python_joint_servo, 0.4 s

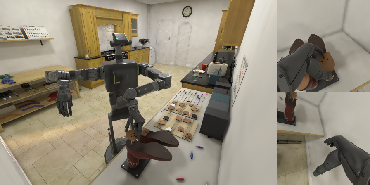R joints 99 108 -81 136 -98 71 -150, 299 -399 326, 0 0 -100, 100 1 0, 96, tips 15 -12 123, 21 106 124, 4 106 125, -13 107 122, -28 104 102. L joints 89 9 -94 85 44 -77 125, 575 -71 262, 26 -41 -88, -85 -53 0, 47, tips 15 -5 124, 15 -89 125, 6 -45 63, -10 -42 56, -22 -41 51. Torso joints 395. Base. Camera 1094 -216 778, -85 30 -44, 34 94 0
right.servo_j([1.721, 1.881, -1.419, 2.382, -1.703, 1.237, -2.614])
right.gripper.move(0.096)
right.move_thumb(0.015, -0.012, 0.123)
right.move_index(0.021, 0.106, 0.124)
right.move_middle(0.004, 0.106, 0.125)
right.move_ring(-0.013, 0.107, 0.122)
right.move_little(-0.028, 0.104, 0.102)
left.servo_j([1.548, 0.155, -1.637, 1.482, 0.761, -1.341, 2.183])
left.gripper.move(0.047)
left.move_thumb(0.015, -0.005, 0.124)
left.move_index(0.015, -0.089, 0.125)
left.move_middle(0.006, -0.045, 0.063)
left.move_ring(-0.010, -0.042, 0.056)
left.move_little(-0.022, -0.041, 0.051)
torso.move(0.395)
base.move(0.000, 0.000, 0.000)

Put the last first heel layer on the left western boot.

left.servo_j([1.540, 0.147, -1.643, 1.471, 0.755, -1.347, 2.186])
left.gripper.move(0.032)
left.move_thumb(0.015, -0.014, 0.125)
left.move_index(0.016, -0.080, 0.125)
left.move_middle(0.006, -0.044, 0.064)
left.move_ring(-0.011, -0.042, 0.056)
left.move_little(-0.021, -0.041, 0.051)
